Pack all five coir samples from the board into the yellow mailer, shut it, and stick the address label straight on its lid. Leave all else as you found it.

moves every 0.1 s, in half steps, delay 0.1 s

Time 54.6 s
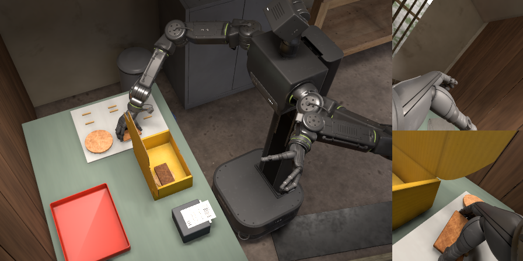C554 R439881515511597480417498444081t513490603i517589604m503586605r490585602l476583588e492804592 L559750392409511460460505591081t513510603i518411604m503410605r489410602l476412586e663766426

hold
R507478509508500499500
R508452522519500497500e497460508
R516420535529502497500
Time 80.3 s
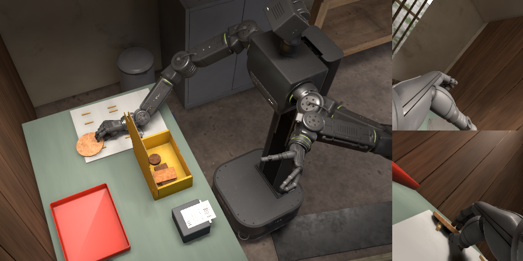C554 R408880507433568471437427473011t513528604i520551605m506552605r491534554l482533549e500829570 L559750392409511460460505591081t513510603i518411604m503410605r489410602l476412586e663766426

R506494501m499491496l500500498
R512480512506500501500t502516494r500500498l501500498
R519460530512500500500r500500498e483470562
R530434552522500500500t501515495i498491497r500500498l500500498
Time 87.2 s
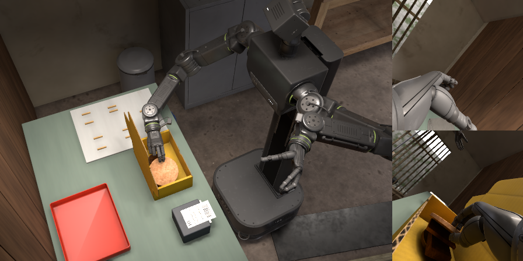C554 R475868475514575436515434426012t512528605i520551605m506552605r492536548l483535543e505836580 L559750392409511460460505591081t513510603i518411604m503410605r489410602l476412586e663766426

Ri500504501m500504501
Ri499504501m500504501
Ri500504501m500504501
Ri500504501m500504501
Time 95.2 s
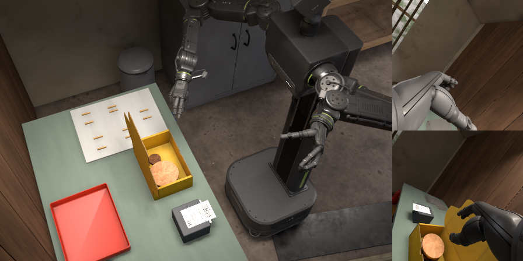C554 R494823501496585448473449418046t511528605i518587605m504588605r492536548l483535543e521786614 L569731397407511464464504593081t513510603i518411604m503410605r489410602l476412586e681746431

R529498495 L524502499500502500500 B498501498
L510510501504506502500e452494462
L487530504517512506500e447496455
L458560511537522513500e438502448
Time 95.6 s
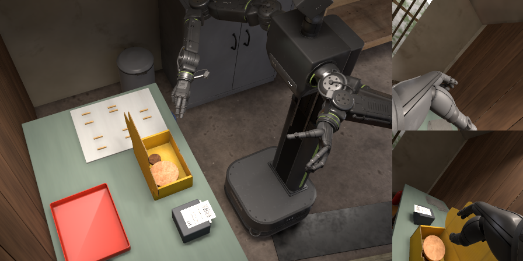C554 R498822502496585448474449418046t511528605i518587605m504588605r492536548l483535543e521786615 L573731398406510466466500594081t513510603i518411604m503410605r489410602l476412586e683746432

L433590522560530520500e433512439
L419620536587538529500e429522437
L416644556616540537500e424532432
L422662579648536540500e416546425
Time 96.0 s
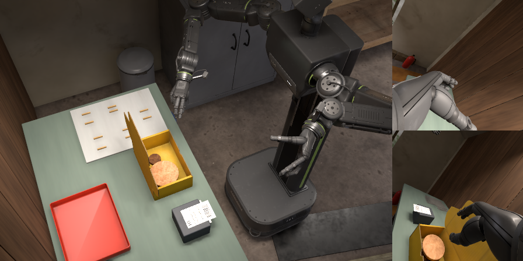C554 R495823501496585448473449418046t511528605i518587605m504588605r492536548l483535543e521786614 L557747403401505487486458590081t513510603i518411604m503410605r489410602l476412586e678747427

L431670604678528540500e405558420
L436672627705516538500e400576415
L444666640730502530500e398594416
L455654643752486516500e403608421
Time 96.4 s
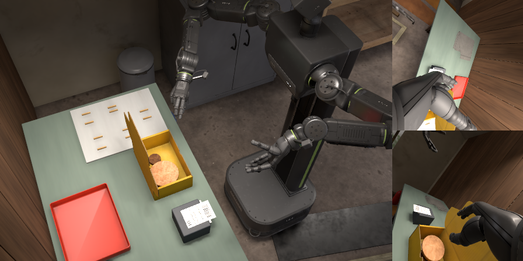C554 R497822502496585448473449418046t511528605i518587605m504588605r492536548l483535543e521786615 L546772421401488493512401510081t513510603i518411604m503410605r489410602l476412586e671749421

L469638635766472501500
L480620614776458488500
L491606592779450476500
L500596570778448467500
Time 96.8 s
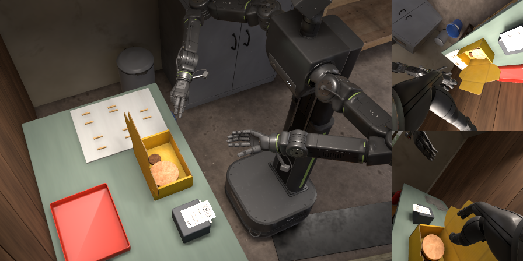C554 R495822501496585448473449418046t511528605i518587605m504588605r492536548l483535543e521786614 L538793441406516470526476406081t513510603i518411604m503410605r489410602l476412586e661760413

L506588549770448464500
L510590519756444463500
L513598496739440462500
L515606480714436463500
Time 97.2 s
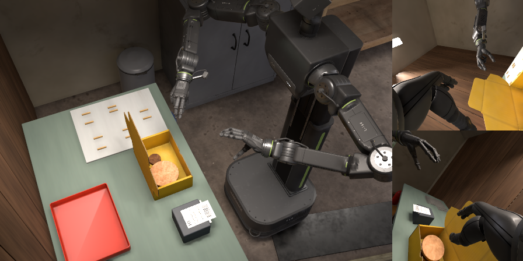C554 R496822502496585448473449418046t511528605i518587605m504588605r492536548l483535543e521786615 L538807451418558503554578468081t513510603i518411604m503410605r489410602l476412586e655776411

L519610474688436467500
L525610473657438469500
R519506490 L529600473628444475500e479596520
L531584480597454480500
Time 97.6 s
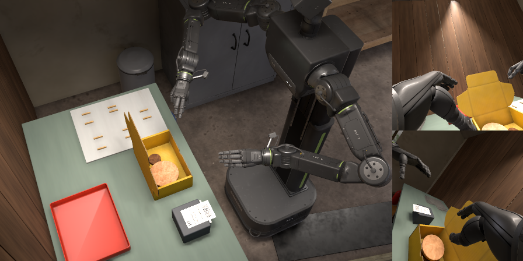C554 R496822502496585448473449418046t511528605i518587605m504588605r492536548l483535543e521786615 L539822449422553532561556556081t513510603i518411604m503410605r489410602l476412586e655789413

L528562483566466486500
L522540489537480490500
hold
hold
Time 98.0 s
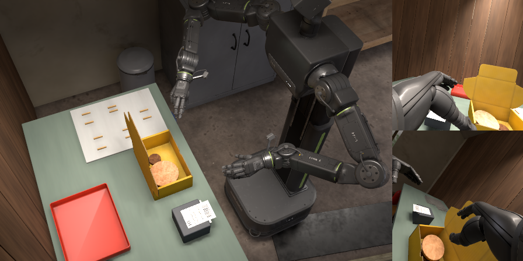C554 R496822502496585448473449418046t511528605i518587605m504588605r492536548l483535543e521786615 L541829448420548535554533577081t513510603i518411604m503410605r489410602l476412586e655792414

hold
hold
hold
Lm500501500
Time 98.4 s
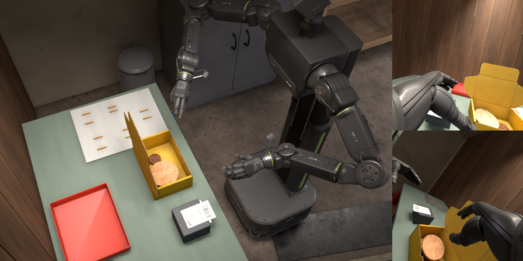C554 R496822502496585448473449418046t511528605i518587605m504588605r492536548l483535543e521786615 L541830448420549535554532578081t513510603i518411604m503410605r489410602l476412586e655793414

Li498500500m500516499r500509501l500502501
Li497500500m500537488r500536496l502520506
Li496500500m501546468r502553473l505545497
Li497500500m502534464r502543457l506551473
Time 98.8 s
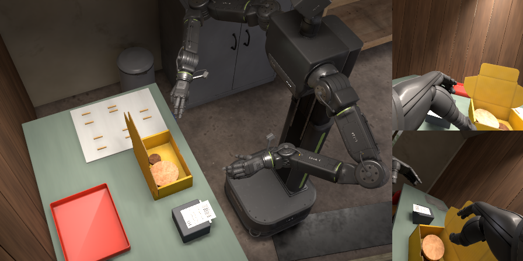C554 R496822502496585448473449418046t511528605i518587605m504588605r492536548l483535543e521786615 L541830448420549535554532578068t513510603i515411604m504449591r489448595l479436591e654793414

Lm501515474r502519463l503531461
Lm501504489l501509472
Lm500501495l500499487
Lm500500496r500499496l501499495
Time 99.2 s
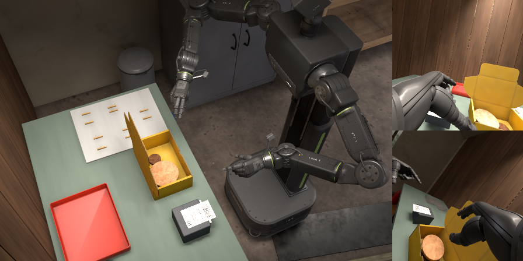C554 R496822502496585448473449418046t511528605i518587605m504588605r492536548l483535543e521786615 L541830448420549535554532578061t513511603i513411604m505464565r491467559l482467553e654793414

Rt500498500m500498500
Rt500490502i498501500m500483499 Lr500500498
Rt500476502i496502499m500464487r500499502l500500501 Lr500500499
Rt501469499i496502499m501456468r500498503l501498502
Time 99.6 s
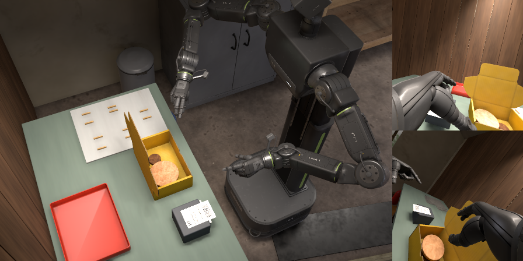C554 R496822502496585448473449418047t511517607i516587605m503568602r492535548l483535544e521786615 L541830448420549535554532578061t513511603i513411604m505464562r492467556l482467550e654793414

Rt502472496i497502499m502469465r500498506l500498504
Rt501483496m501487475
hold
R521504492m500499494r500500502l500500501
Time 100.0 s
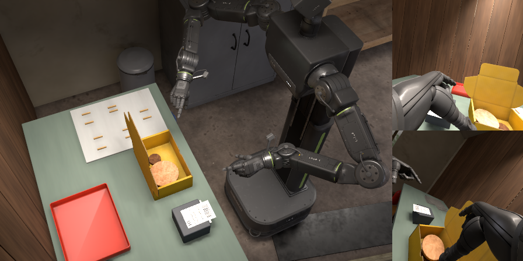C554 R496822502496585448473449418060t513491603i513589604m505537566r492533554l482533548e521786615 L541830448420549535554532578061t513511603i513411604m505464562r492467556l482467550e654793414

Rt500499500l500500501
Rl500500501
Rl500500501
R517504490500500500500t500508502i500497501l500500502 L509508495
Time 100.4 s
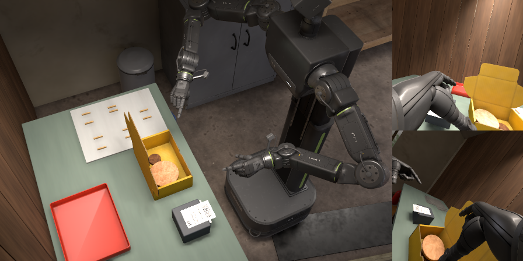C554 R496822502496585448473449418061t512489603i513589604m505537563r492533555l482533549e521786615 L541830448420549535554532578061t513511603i513411604m505464562r492467556l482467550e654793414

R504496482500506498500t500513501i500492501 L493516505
R487488472498514496500t500515501i500489501 L475530521
R467474458497526494500t500511500i500488500 L453546541
R448466447497536494500t500511500i500488500 L435558555
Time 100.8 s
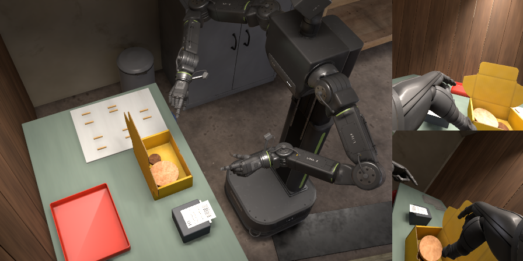C554 R493820499494585448467449421039t513505605i513577605m505537563r492533555l482533550e521789612 L537833451420549535554532578061t513511603i513411604m505464562r492467556l482467550e652801416

R435458440495542491500t500505500i500489500 L426566566e395642566
R429454439493544491500t500505500i500495500 L419570571e386630573
R427452439493546491500t500501500m500500499 L418572575e381616580
R427450437493546491500t500506500i500495500m500500498r500501499l500500499 L416572574e381602586
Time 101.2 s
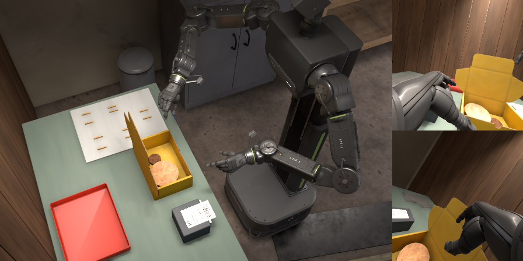C554 R481813490486584447447449432028t512511605i513567605m505537563r492533555l482533550e517794601 L524843462420548535554532578061t513511603i513411604m505464562r492467556l482467550e640819425

R427450437493546491500t500502500i499498500m500500499r499500500 L418572575e382590590
R427450437493546491500t500503500i500495500 L417572572e384576595
R427452437493546491500t500499500i500501500m500500501r500500501l500499500 L418574565e384564595
R431452439493544491500 L419574555e388550593
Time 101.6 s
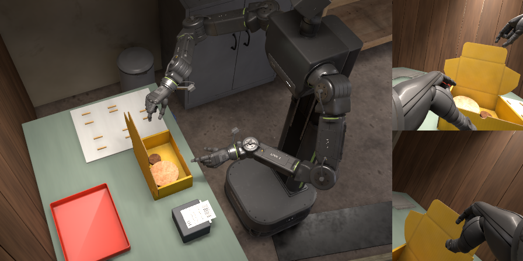C554 R468805480478583449430450449023t513514605i513563605m505536562r491533555l482533550e515794585 L510854473420548535554533578061t513511603i513411604m505464562r492467556l482467550e627831437

R442460447495538491500 L430570532e402534579
R455468458497530494500 L446558510
R475480473498520496500 L470540498
R490488485 L487522494
